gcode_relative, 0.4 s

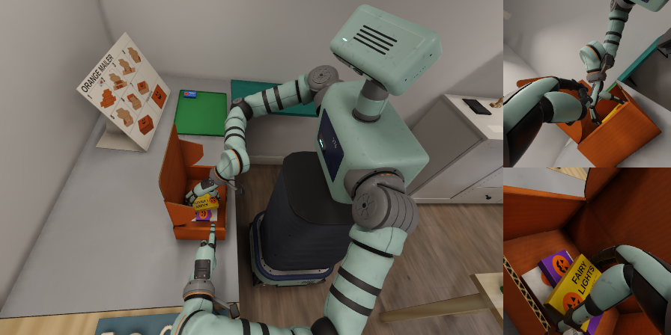R 489 61 800, 0 0 -100, 97 23 0, 81, tips 12 -12 103, 18 83 105, 4 84 106. L 467 239 882, 0 -65 -76, 0 76 -65, 0, tips 27 -66 79, 24 -92 102, 5 -33 53. Base. Camera 454 449 1486, -16 -61 -78, -99 7 14

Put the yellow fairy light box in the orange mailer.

T1 G91 G1 X0.0 Y-0.1 Z-0.4
T1 M100 (thumb) -0.1 -5.8 -1.9
T1 M100 (index) 0.2 7.9 -1.3
T1 M100 (middle) 0.0 6.6 -1.1
